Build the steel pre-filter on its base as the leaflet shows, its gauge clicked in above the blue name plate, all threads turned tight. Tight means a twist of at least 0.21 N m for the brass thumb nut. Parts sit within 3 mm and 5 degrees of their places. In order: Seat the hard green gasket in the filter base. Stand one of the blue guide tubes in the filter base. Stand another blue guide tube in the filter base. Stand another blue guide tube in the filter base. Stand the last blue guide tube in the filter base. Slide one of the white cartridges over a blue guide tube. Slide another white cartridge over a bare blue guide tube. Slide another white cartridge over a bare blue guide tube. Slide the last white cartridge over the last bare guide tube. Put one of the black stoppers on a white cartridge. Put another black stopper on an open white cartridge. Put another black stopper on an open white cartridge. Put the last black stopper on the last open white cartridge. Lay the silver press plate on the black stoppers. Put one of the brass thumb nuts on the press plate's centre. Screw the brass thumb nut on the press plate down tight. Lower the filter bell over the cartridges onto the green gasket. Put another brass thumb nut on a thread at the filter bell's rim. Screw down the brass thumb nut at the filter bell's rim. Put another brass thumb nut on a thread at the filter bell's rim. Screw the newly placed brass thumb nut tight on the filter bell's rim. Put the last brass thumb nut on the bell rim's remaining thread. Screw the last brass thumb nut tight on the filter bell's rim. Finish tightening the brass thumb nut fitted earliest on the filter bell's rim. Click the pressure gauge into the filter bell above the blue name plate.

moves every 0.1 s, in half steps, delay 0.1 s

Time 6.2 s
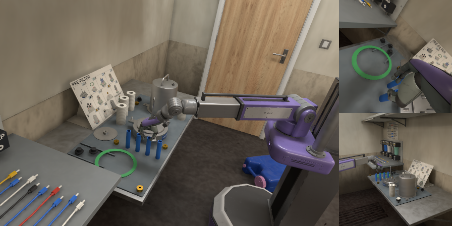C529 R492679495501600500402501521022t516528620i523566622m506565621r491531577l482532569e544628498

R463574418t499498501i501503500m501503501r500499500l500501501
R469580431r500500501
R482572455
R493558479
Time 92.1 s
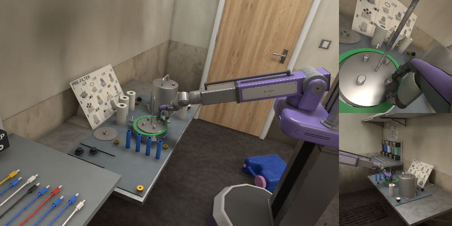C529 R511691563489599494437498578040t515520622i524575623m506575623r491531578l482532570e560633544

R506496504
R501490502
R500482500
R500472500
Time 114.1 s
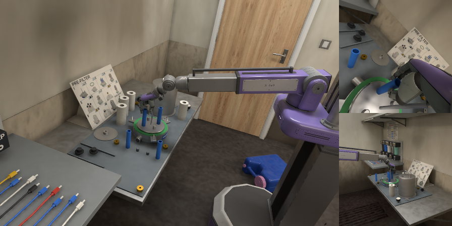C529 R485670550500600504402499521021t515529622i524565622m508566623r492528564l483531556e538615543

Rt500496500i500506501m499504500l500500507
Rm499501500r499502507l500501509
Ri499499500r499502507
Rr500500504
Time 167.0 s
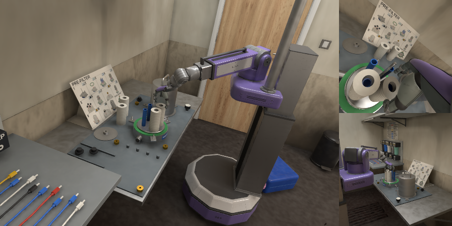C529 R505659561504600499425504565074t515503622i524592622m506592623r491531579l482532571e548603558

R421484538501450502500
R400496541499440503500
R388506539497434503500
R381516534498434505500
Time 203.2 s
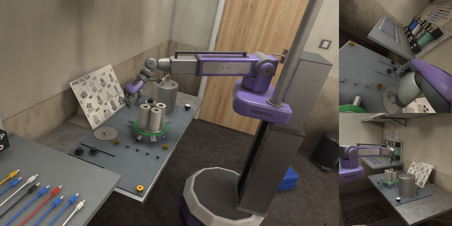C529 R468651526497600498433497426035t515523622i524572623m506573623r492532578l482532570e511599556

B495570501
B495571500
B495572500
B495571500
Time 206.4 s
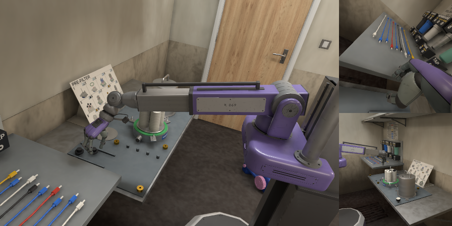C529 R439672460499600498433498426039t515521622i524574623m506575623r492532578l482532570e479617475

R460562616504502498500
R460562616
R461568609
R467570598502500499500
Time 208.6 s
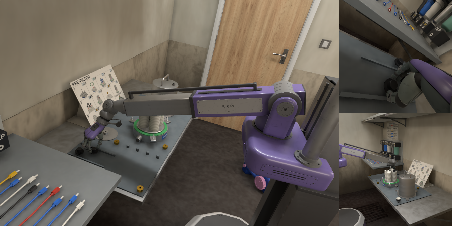C529 R427702494500600500433500426032t515524622i524571623m506572623r492532578l482532570e464644508

Rt500510500i500490499m500489500
Rt500503499i500498500m500499500r500499499
Rt501508496i499498499m500498498r500499496l501500498
Rt502514494i498495499m500496497l501499496
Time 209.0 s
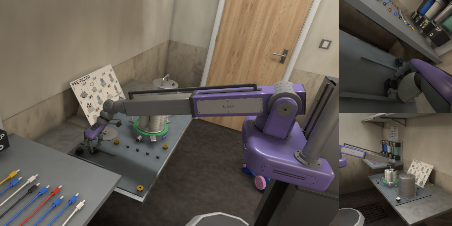C529 R427702494500600500433500426021t515529622i524565623m506566623r492531578l482532570e464644508

Ri499494498m500494497r500499496l502499496
Rt501513496i499491498m500492497r500499496l502499496
Rr500499496l501500496
Rr500499496l501499496
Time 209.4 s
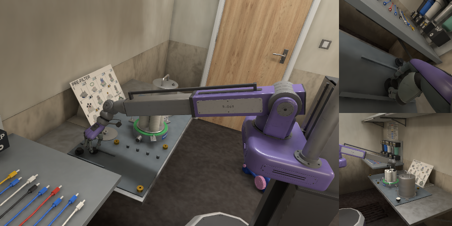C529 R427702494500600500433500426019t516532621i524565623m506566622r492530574l483531565e464644508

Ri499492498r500499496l501499496
Rr500499496l501500496
R503488501r500499496l500500497
R507464506500498500500i498493499r500499496
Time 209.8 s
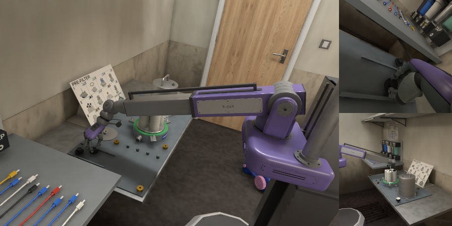C529 R427702494500600500433500426019t515531621i524564623m506565622r492529569l484530559e464644508

R526440519500494500500r500500496l500500498
R551428536500488500500
R576424547500484500500
R587430553499482498500r500500497
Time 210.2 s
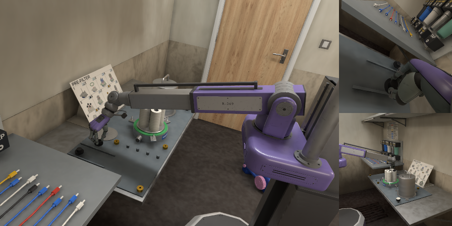C529 R435689499499600500437499423019t515531621i523565623m506565622r492529566l483530557e469635511

R594434554499482498500
R597438555499482498500
R599438555499482498500
R601438554499482498500
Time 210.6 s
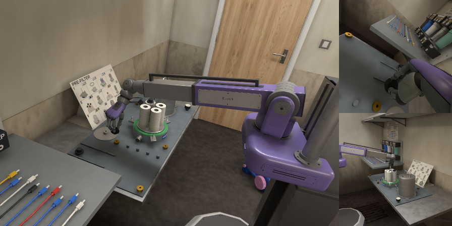C529 R454676510499600499447499415019t515531621i523565623m506565622r492528564l483531556e484622521

R599438555499482498500
R600440556499482498500
R598440562499480498500
R595444565499480498500
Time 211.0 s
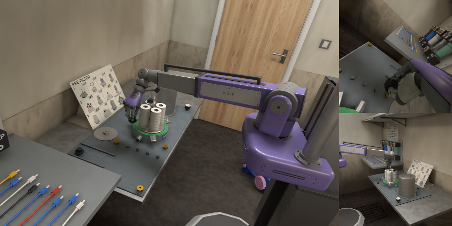C529 R474663521498600499457498410019t515531621i523565623m506565622r492528564l483531556e500611531

R593446570501478497500
R591452576501478497500
R579466574498478496500
R565484567498482496500
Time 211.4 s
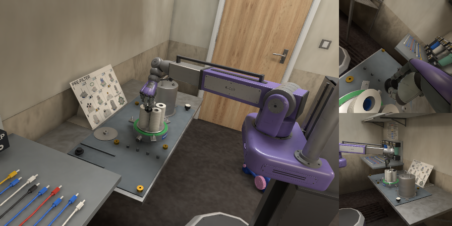C529 R493652536498600499471498404019t515531621i523565623m506565622r492528564l483531556e513601543

R544504550499486498500
R521524528501492497500
R507528510
hold
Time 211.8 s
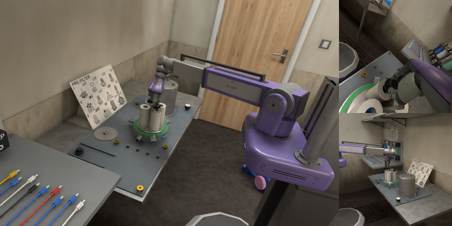C529 R501653544499600498478498402019t515531621i523565623m506565622r492528564l483531556e519600553

R497506499
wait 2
R497504499499500498500
R498504501497500497500
R496506502496500495500
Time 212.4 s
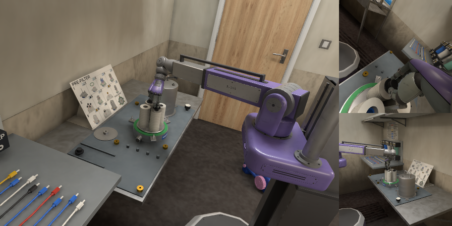C529 R501654545500600498478498402019t515531621i523565623m506565622r492528564l483531556e519602554

R496510500t500513496m499494498
R497514499
R499514498
R497514499
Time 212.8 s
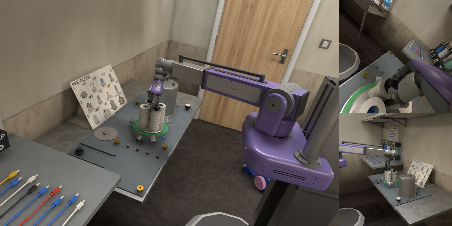C529 R501655545502600496478496402019t515531621i523565623m506565622r492528564l483531556e518603555

R497514497
R497512497
R497512499
R497510499
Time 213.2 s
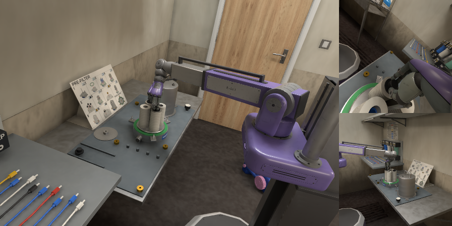C529 R501657545502600496478496402019t514531621i523565623m505566622r492528564l483531556e518605555

hold
R497502499
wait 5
Rt501508498i500495499m500496499
Rt500502500i500499500m500499500r500500499
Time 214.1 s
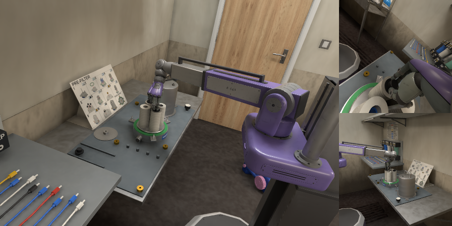C529 R501658545502600496478496402019t514531621i523565623m505566622r492528564l483531556e518605555

Rt500499500i500501500m500501500r500500499
Rr499500500
Rt500499500i500501500m500501500r499500500
Ri500501500m500501500r500500499
Rt500496500i499504500m500504500r501500500
Rt500494500i500508500m500506500r500500503l500499504
Rt501494500i500507500r500499505l499500508
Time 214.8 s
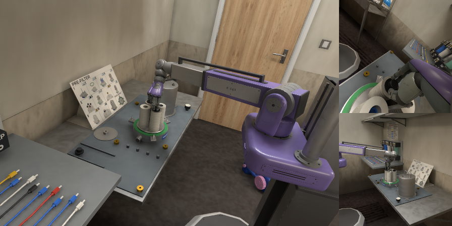C529 R501658545502600496478496402024t514528622i523567624m505568623r493528565l483531556e518606555

Rm501502500r499502509l499500507
Ri500500499r499502506l500502509
Rr499501504l500502506
Rr500501503l500502506
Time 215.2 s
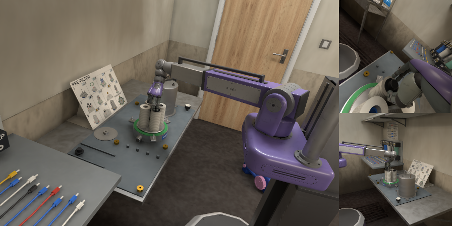C529 R501658545502600496478496402035t515523622i523574623m506573623r492530573l482530565e518606555

Rr500501503l500501502
Rl500501502
Rl500501502
hold
Rt500499500i500501500m500501500
R496490495t500498500i500502500m500502500
R496470491500502500500
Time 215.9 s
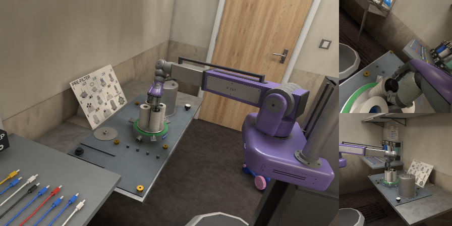C529 R501658545502600496478496402035t515523622i523573623m506573623r492531578l482533570e518606555

R486462473500510500500
R473470449500520500500
R450488422500532500500
R432506406500542500500
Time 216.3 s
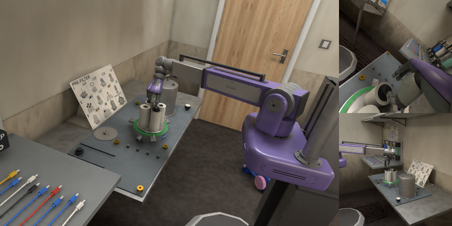C529 R498651540502600496472497404039t515521622i523575623m506575623r492531578l482533570e517600550

R416522404501546502500
R407534408503546501500
R401542415503546501500
R397548421501544502500
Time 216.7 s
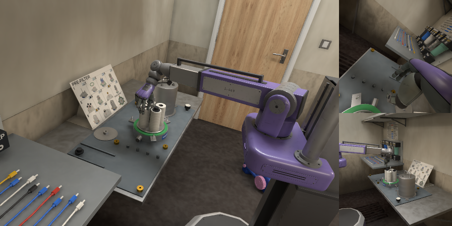C529 R486653524501600496449497414039t515521622i523575623m506575623r492531578l482533570e513602532

R396552428501544502500
R393554432502542504500
R391554432503542503500
R390554435503542501500
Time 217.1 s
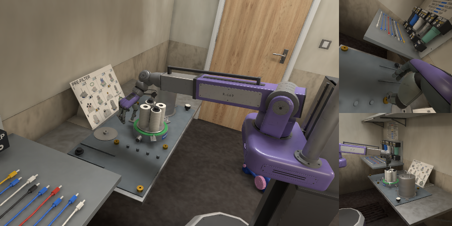C529 R463663508501600497424499435039t515521622i523575623m506575623r492531578l482533570e502610516

R391556437501542502500
R391556437501542502500
R390556435503544501500
R392556434503544501500
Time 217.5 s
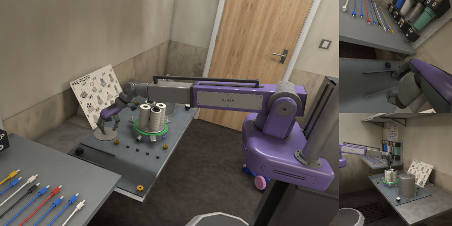C529 R442673495500600498409500459039t515521622i523575623m506575623r492531578l482533570e487618500

R395556431503544501500
R396558428503544501500
R404562431503542501500
R416564434503538501500
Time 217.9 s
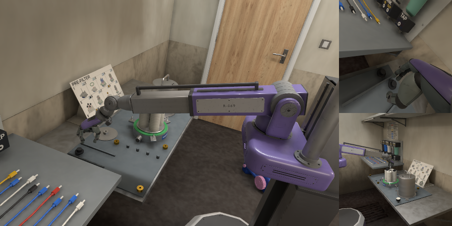C529 R422683482501600499401501488039t515521622i523575623m506575623r492531578l482533570e471627483

R441564452501526502500
R465558472501516502500
R487540490
R496522495
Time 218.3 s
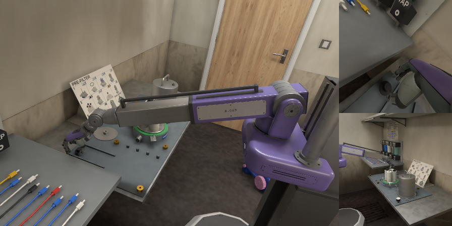C529 R410694473500600499400500508039t515521622i523575623m506575623r492531578l482533570e460638470

hold
hold
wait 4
R498504501
hold
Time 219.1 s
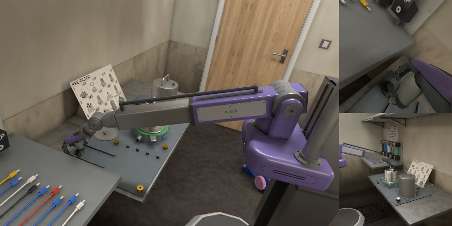C529 R409697472500600500400500508039t515521622i523575623m506575623r492531578l482533570e459640470

hold
hold
R499524498
R499542498t500502500i500499500m500499500
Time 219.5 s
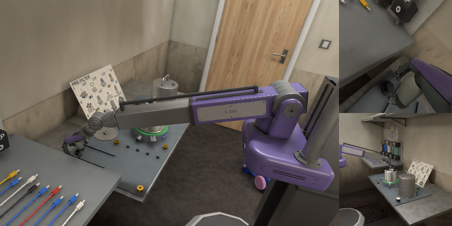C529 R409697472500600500400500508039t515521622i523575623m506575623r492531578l482533570e459640470

R499538498t500505500i500495500m500495500
Rt500509500i500492500m500492500
Rt500511500i500490500m500490500
Rt500510500i500489499m500489500
